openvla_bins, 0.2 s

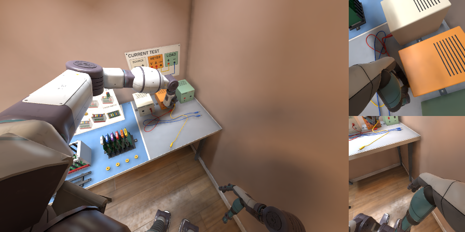R 255 447 598, -54 68 50, 25 -44 86, 119, tips 21 -14 152, 30 130 154, 6 130 154. L 0 -102 979, 50 19 85, 63 -75 -20, 0, tips 20 -45 132, 27 -69 136, 9 -56 79. Base. Head 19 49. Camera 723, 0 -65 -76

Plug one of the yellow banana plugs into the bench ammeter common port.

128 128 128 128 128 128 255 128 128 128 128 128 128 128 128 128 127 127 129 128 128 128 0 128 128 128 128 128 128 128 128 128 128 128 128 128 128
